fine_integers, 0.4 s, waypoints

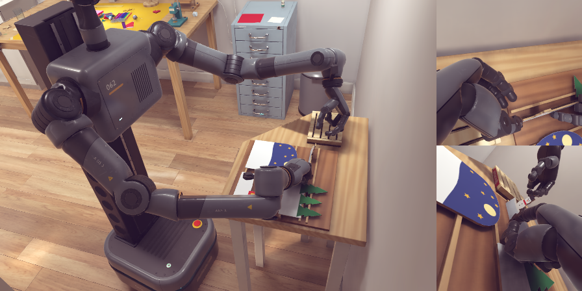R 631 90 3, 18 29 -94, 15 94 32, 0, tips 35 77 94, 30 110 121, 6 40 65, -13 37 59. L 649 271 85, -32 -71 -63, -84 -11 54, 22, tips 17 -27 124, 25 -66 124, 6 -66 125, -13 -40 67. Base. Camera 836 -617 805, -43 62 -65, 87 48 -11
63084,8984,343,2664,29384,4605,0,3525,7708,9407,2955,11032,12074,560,4041,6478,-1301,3747,5941,64885,27104,8532,18502,-13000,2071,2222,1722,-2737,12356,2526,-6613,12426,560,-6604,12472,-1308,-4005,6688,0,0,0

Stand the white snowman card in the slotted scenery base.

63179,8932,300,2789,29422,4472,0,3594,7734,9425,2964,10711,12134,560,4057,6507,-1309,3738,5939,64828,26733,8274,18608,-13394,2566,2253,1710,-2742,12359,2563,-6615,12425,560,-6621,12479,-1308,-3985,6709,5,0,0
